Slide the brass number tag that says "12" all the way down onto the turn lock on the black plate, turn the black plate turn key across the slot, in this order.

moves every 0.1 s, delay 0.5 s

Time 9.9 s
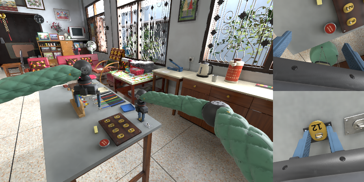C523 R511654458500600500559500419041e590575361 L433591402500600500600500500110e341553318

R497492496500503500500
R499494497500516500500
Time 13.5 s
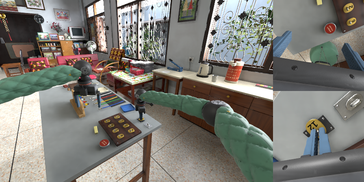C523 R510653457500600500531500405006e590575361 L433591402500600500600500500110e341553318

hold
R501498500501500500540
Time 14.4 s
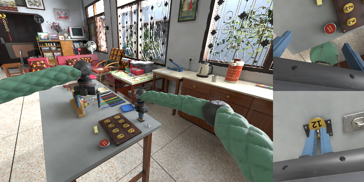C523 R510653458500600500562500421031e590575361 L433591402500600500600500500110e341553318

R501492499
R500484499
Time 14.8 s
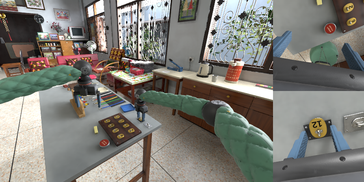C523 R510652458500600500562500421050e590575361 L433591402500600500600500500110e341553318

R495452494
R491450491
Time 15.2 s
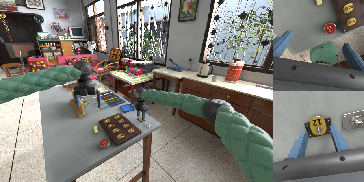C523 R509647457501600500562500421050e591572361 L433591402500600500600500500110e340553318

R495484495
hold
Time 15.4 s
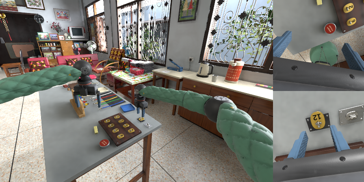C523 R508638456501600500562500421050e592567361 L433591402500600500600500500110e340553318

hold
hold
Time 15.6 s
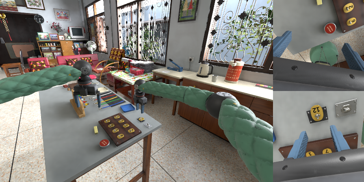C523 R506629455500600500562500421050e593562361 L433591402500600500600500500110e340553318

hold
hold
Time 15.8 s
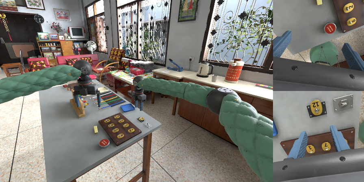C523 R505625454501600500562500421050e592559361 L433591402500600500600500500110e341553318

hold
R501498499
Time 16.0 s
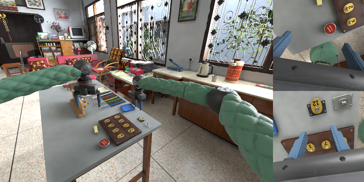C523 R505625454500600500562500421050e592559361 L433591402500600500600500500110e341553318

hold
hold
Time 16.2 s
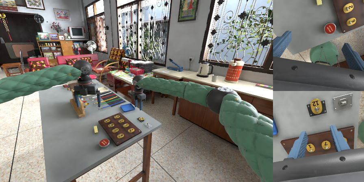C523 R505625454500600500562500421050e592559361 L433591402500600500600500500110e341553318

hold
hold
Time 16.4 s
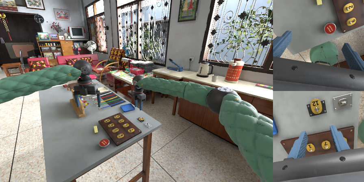C523 R505625454500600500562500421050e592559361 L433591402500600500600500500110e341553318

hold
hold
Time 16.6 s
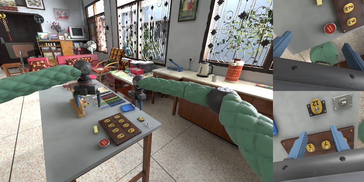C523 R505625454500600500562500421050e592559361 L433591402500600500600500500110e341553318

hold
hold
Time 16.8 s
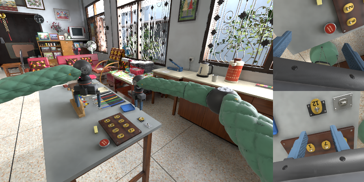C523 R505625454500600500562500421050e592559361 L433591402500600500600500500110e341553318

done
